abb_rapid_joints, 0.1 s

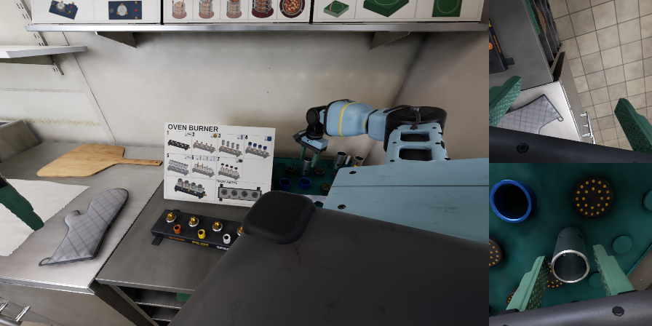R joints 79 99 -79 69 100 -76 79, 258 -765 80, -1 0 -100, 94 -34 -1, 53. L joints 142 16 -99 90 -57 91 -108, 431 31 340, 0 0 -100, 0 100 0, 110. Torso joints 472. Base. Head -55 36. Camera 119 -72 538, 46 -66 -59, -82 -57 0
T_ROB_R: MoveAbsJ [78.8,99.4,-78.9,69.2,100.5,-75.7,79.1], vmax, fine, tool0;
T_ROB_R: g_MoveTo 52.6;
T_ROB_L: MoveAbsJ [142.5,15.9,-99.4,90.1,-56.8,91.1,-108.3], vmax, fine, tool0;
T_ROB_L: g_MoveTo 110.0;
Set_torso [472.5];
Set_base [0.0,0.0,0.0];
Set_head [-55.0,36.0];

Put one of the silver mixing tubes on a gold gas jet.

T_ROB_R: MoveAbsJ [78.5,99.3,-79.4,69.1,100.8,-75.0,79.0], vmax, fine, tool0;
Set_base [-0.1,0.1,0.0];
Set_head [-54.9,36.0];
